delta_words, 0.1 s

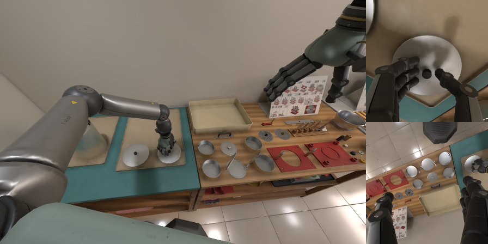R 311 205 286, 0 100 0, -98 0 18, 126, tips 0 -75 145, 23 74 147, 0 74 147, -23 74 147. L -93 719 423, 1 100 -1, 76 0 65, 29, tips 0 24 145, 23 -23 146, 0 -22 147, -23 -22 147. Base. Camera 754, 0 74 67, 100 0 0

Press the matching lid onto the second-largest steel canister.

R right 0t500500500i500500500m500500500r500500500 L down 5 tipaway 0 close 1t500500500i500500500m500500500r500500500 B500500500
